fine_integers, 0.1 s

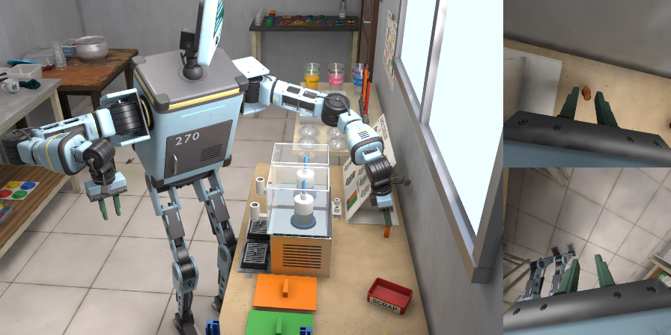R 300 -404 241, 0 0 -100, 0 -100 0, 29. L 632 451 74, 16 20 -97, 78 -62 0, 30. Base. Camera 1612 -660 1109, -75 44 -50, 52 86 -3
30041,-40389,24108,31408,-53,-47,2912,63202,45108,7354,-27090,-13117,-3493,2977,0,0,0

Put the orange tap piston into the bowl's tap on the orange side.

30011,-40410,24123,31409,-51,-42,2912,63191,45105,6980,-27093,-13102,-3514,2978,12,-11,1
